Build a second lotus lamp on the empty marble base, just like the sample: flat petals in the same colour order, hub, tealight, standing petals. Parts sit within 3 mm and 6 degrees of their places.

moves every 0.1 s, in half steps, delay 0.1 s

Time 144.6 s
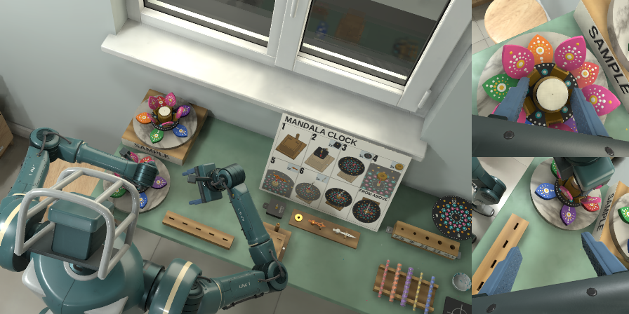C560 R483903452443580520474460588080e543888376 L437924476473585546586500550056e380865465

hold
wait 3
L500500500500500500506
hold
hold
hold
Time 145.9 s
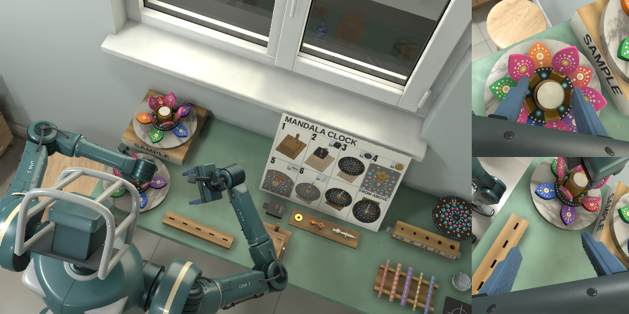C560 R483903452443580520474460588080e543888376 L436916477474585546587500550056e379856466

L411476550e405470492
R500500500 L406492551
L405496553
L405500553
L406500554
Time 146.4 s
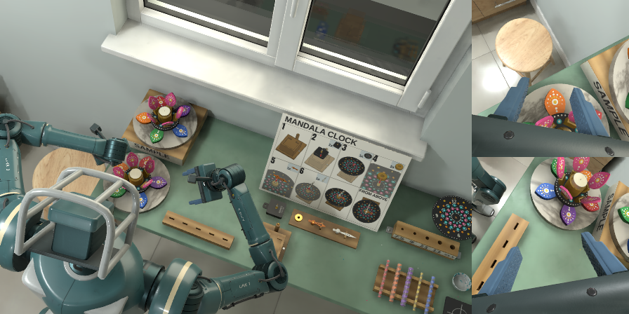C560 R483903452443580520474459588080e543888376 L411910490474585546586500550056e350848462

L407502552
L405506553
L411510550
L423512544
L446510528
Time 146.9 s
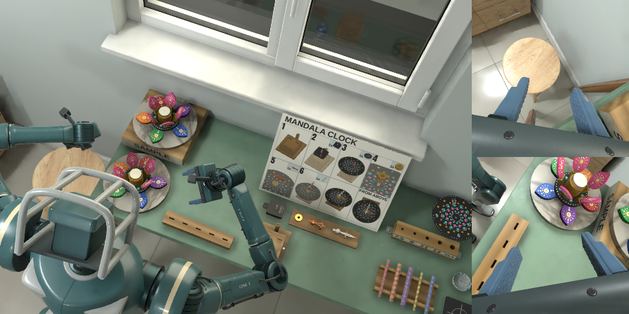C560 R483903452443580520474459588080e543888376 L389911502474585545586500550056e334848454

L474504513
hold
hold
hold
hold
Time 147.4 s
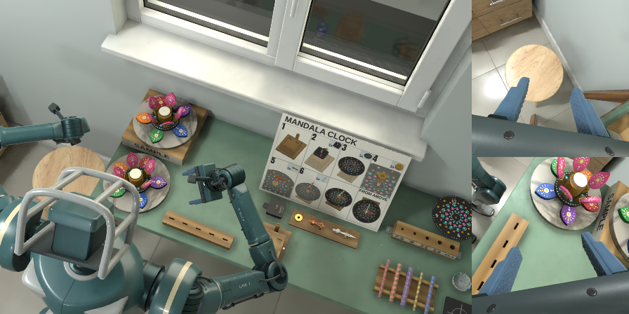C560 R483903452443580520474460588080e543888376 L381912506473585546586500550056e330848451

hold
hold
hold
hold
hold
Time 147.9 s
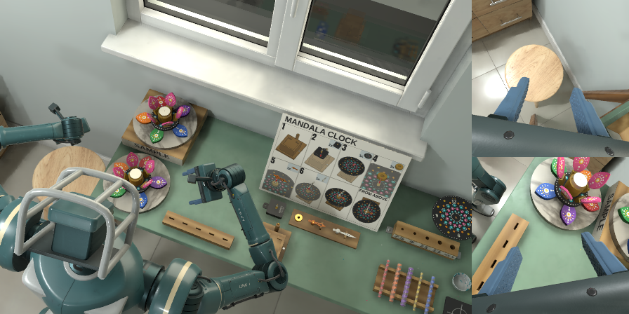C560 R483903452443580520474460588080e543888376 L381912506473585546586500550056e330848451

done
